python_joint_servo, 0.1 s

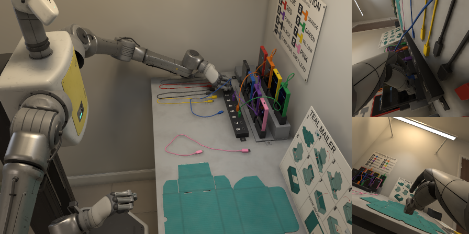R joints -14 68 -70 119 -111 -75 145, 278 -237 98, 84 31 -44, 47 -2 88, 9, tips 17 33 122, 18 68 124, 7 47 81, -11 44 71. L joints 24 54 -39 64 -25 31 8, 737 427 54, 88 3 -47, -6 100 -6, 1, tips 18 -39 122, 19 -65 123, 7 -49 68, -11 -47 60. Torso joints 806. Base. Camera 398 -912 1025, 4 76 -65, 100 -8 -4
right.servo_j([-0.253, 1.191, -1.217, 2.085, -1.939, -1.305, 2.538])
right.gripper.move(0.009)
right.move_thumb(0.017, 0.033, 0.122)
right.move_index(0.018, 0.068, 0.124)
right.move_middle(0.007, 0.047, 0.081)
right.move_ring(-0.011, 0.044, 0.071)
left.servo_j([0.417, 0.946, -0.685, 1.109, -0.435, 0.543, 0.140])
left.gripper.move(0.001)
left.move_thumb(0.018, -0.039, 0.122)
left.move_index(0.019, -0.065, 0.123)
left.move_middle(0.007, -0.049, 0.068)
left.move_ring(-0.011, -0.047, 0.060)
torso.move(0.806)
base.move(0.000, 0.000, 0.000)

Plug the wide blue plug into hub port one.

left.servo_j([0.418, 0.943, -0.684, 1.109, -0.437, 0.542, 0.137])
left.gripper.move(0.000)
left.move_thumb(0.020, -0.057, 0.113)
left.move_index(0.023, -0.046, 0.113)
left.move_middle(0.007, -0.050, 0.066)
left.move_ring(-0.011, -0.048, 0.059)
